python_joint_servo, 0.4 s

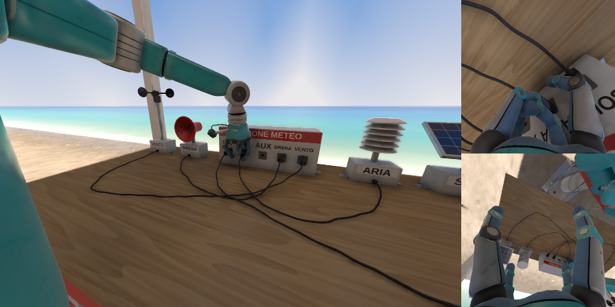R joints 134 53 -81 73 132 -116 -31, 386 -162 490, 0 0 -100, 0 100 0, 126, tips 0 -73 123, 72 0 123, 0 72 123, -72 0 123. L joints 81 70 -92 87 90 -65 -34, 539 400 50, 17 7 -98, -35 94 1, 26, tips 0 25 121, -11 0 99, 0 -14 123, 17 0 78. Torso joints 437. Base. Head 44 17. Camera 144 64 225, 69 66 -30, 69 -72 0
right.servo_j([2.342, 0.917, -1.414, 1.282, 2.302, -2.016, -0.541])
right.gripper.move(0.126)
right.move_thumb(0.000, -0.073, 0.123)
right.move_index(0.072, 0.000, 0.123)
right.move_middle(0.000, 0.072, 0.123)
right.move_ring(-0.072, 0.000, 0.123)
left.servo_j([1.422, 1.217, -1.600, 1.526, 1.565, -1.131, -0.591])
left.gripper.move(0.026)
left.move_thumb(0.000, 0.025, 0.121)
left.move_index(-0.011, 0.000, 0.099)
left.move_middle(0.000, -0.014, 0.123)
left.move_ring(0.017, 0.000, 0.078)
torso.move(0.437)
base.move(0.000, 0.000, 0.000)
head.move(0.762, 0.302)

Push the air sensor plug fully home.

left.servo_j([1.477, 1.265, -1.577, 1.657, 1.559, -1.197, -0.494])
left.gripper.move(0.029)
left.move_thumb(0.000, 0.028, 0.123)
left.move_index(-0.016, 0.000, 0.093)
left.move_ring(0.017, 0.000, 0.080)
head.move(0.759, 0.303)
